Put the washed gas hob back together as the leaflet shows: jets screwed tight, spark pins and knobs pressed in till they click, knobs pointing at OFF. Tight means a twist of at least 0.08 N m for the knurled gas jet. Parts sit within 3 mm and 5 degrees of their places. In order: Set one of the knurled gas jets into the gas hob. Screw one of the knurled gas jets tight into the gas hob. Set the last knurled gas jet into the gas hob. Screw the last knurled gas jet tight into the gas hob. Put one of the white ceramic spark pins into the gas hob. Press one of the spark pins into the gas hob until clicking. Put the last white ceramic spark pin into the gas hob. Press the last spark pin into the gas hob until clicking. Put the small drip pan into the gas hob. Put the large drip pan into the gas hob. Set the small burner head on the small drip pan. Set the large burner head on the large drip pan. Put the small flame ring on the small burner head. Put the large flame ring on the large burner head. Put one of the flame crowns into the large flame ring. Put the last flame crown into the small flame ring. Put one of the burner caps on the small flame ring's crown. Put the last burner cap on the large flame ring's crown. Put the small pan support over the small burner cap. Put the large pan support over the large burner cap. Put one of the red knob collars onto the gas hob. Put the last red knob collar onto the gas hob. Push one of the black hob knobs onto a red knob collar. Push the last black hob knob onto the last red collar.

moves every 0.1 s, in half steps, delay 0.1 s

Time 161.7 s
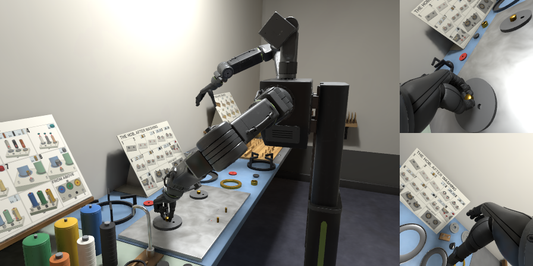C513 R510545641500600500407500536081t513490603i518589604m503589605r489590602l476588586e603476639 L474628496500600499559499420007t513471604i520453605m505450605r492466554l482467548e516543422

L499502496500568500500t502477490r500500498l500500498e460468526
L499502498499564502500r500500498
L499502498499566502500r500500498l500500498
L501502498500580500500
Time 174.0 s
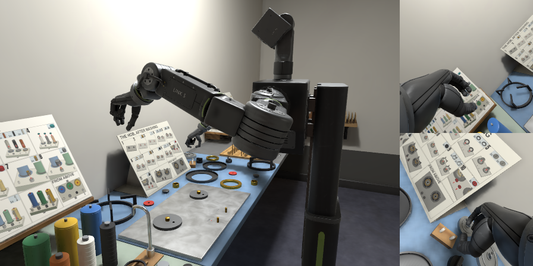C513 R491614668501600498400501501010t514523591i515555591m505536562r492534556l482533550e576565630 L449537460472594520576535445022t513478604i520444605m505444605r492466555l482467550e532527391

R496538507
R501514502
hold
hold
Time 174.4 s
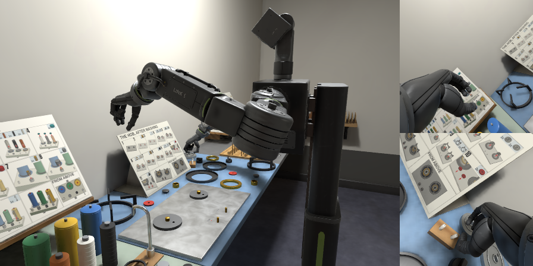C513 R490619669500600500400500501010t514523591i515555591m505536562r492534556l482533550e574566629 L449537460472594520576535445022t513478604i520444605m505444605r492466555l482467550e533527391

hold
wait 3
R504496499
hold
hold
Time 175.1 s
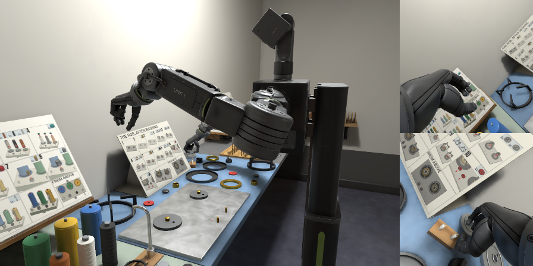C513 R490619669500600500400500501010t514523591i515555591m505536562r492534556l482533550e574566629 L449537460472594520576535445022t513478604i520444605m505444605r492466555l482467550e532527391

hold
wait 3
R506520500
R508540500
R508552500500502500500
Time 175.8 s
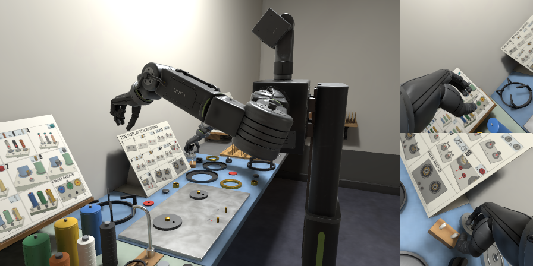C513 R491622669500600500400500501010t514523591i515555591m505536562r492534556l482533550e573567628 L449537460472594520576535445022t513478604i520444605m505444605r492466555l482467550e532527391

R504550499
R502540499
R502526499
R502512499
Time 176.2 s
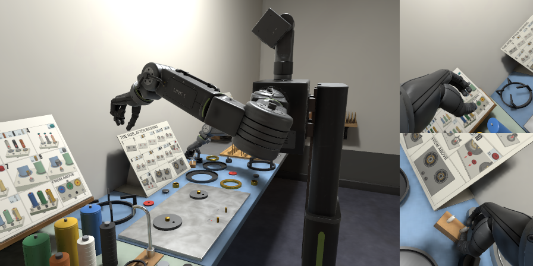C513 R491630669500600500400500502010t514523591i515555591m505536562r492534556l482533550e571570626 L449537460472594520576535445022t513478604i520444605m505444605r492466555l482467550e532527391

hold
R502500501
Rt500503500i500497500
Rt500505500i500495500
hold
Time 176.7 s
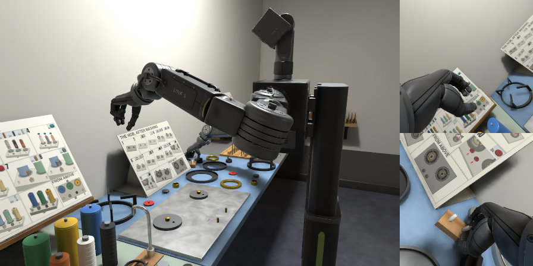C513 R491631669500600500400500502009t514524591i515555591m505536562r492534556l482533550e571570626 L449537460472594520576535445022t513478604i520444605m505444605r492466555l482467550e532527391

Ri500495500
Ri500495500
Rt500501500i500495500
Rt500502500i500495500
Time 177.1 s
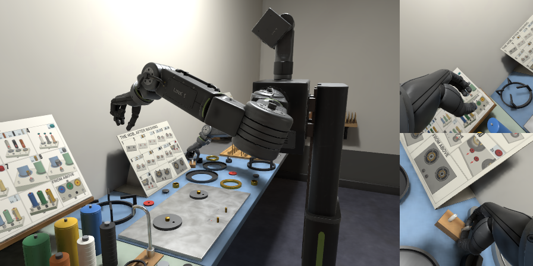C513 R491631669500600500400500502001t514529591i515549592m505536562r492534556l482533550e571570626 L449537460472594520576535445022t513478604i520444605m505444605r492466555l482467550e532527391

Rt500504500i501495500
Rt500501499i500498499
Rt501503497i501497497m500500498r500500498l501500498
Rm500500497
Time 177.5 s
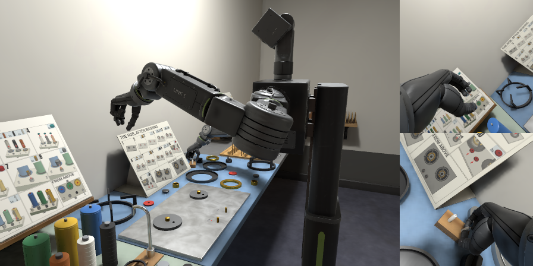C513 R491631669500600500400500502000t514529591i515546593m505536562r492534556l482533550e571570626 L449537460472594520576535445022t513478604i520444605m505444605r492466555l482467550e532527391

Rt501505498i501495498r500500497
R502498499m500500497l500500498
R502490499m500500497r500500498
R502482499r500500498l500500498
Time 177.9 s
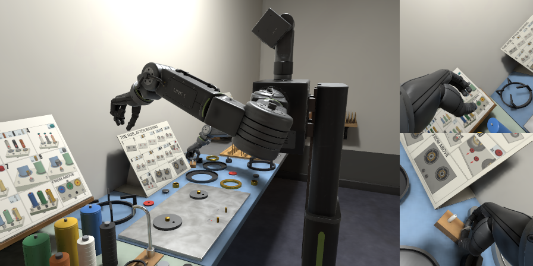C513 R491631669500600500400500502000t515530590i516546592m505536558r492534553l482533548e571570626 L449537460472594520576535445022t513478604i520444605m505444605r492466555l482467550e532527391

R502464499
R502452499m500501498r500501498l501501498
R502448501
R502454501
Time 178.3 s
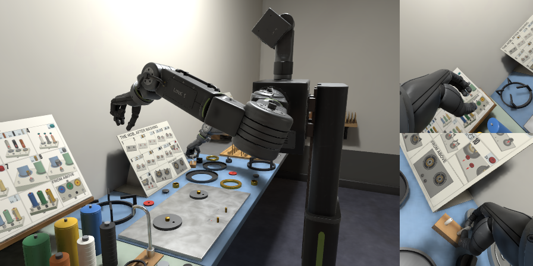C513 R491624669500600501400500502000t515530590i516546592m505537556r492534550l482533545e574568628 L449537460472594520576535445022t513478604i520444605m505444605r492466555l482467550e532527391

R502468501
hold
Rr500501499l500501499
R501498498
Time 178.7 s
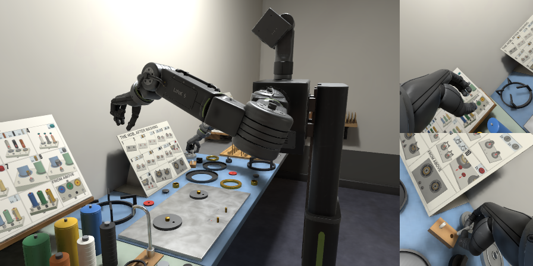C513 R492619669500600500400500502000t515530590i516546592m505537555r492534550l483534545e575567629 L449537460472594520576535445022t513478604i520444605m505444605r492466555l482467550e532527391

hold
R501496496
R504474486
R505452472499498502500
R509450442499486502500
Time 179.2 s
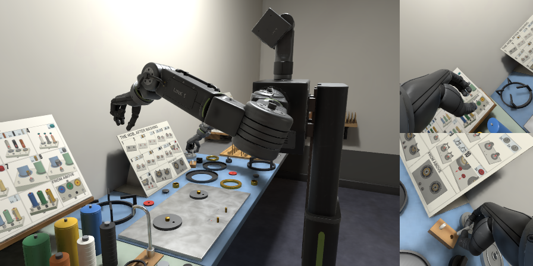C513 R491617668500600500400500502000t515530590i516546592m505537555r492535549l482535544e578566630 L449537460472594520576535445022t513478604i520444605m505444605r492466555l482467550e532527391

R513462414499474502500
R518474389499468502500
R519480377498466501500e550494505
R519482368498464501500
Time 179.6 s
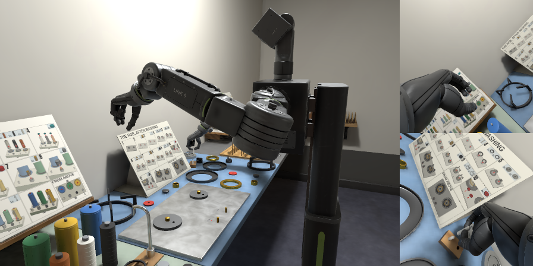C513 R493610653499600501401499488000t515530590i516546592m505537555r492535549l482535544e587565631 L449537460472594520576535445022t513478604i520444605m505444605r492466555l482467550e532527391

R518484366498464501500
R518486366497464503500
R518488366497466503500
R520492366497466503500
